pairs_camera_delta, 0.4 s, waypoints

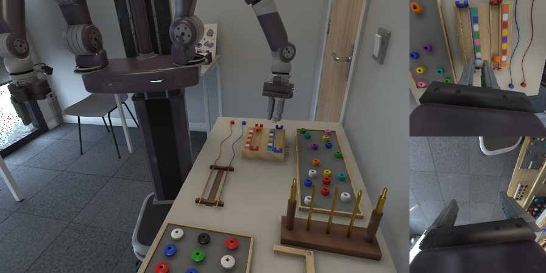R -508 -53 819, 8 87 49, 100 -5 -6, 94. L 251 -70 942, -6 96 27, -85 -19 48, 21. Base. Camera 519, -8 -87 -49

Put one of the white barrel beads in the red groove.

R: position x=+0 y=+0 z=+0 rotation rx=-0.1 ry=+0.0 rz=-0.1 | L: position x=-50 y=+8 z=+2 rotation rx=-22.6 ry=-14.6 rz=+3.9 grip=-3 | base forward=+0 left=+0 turn_left=+0.0
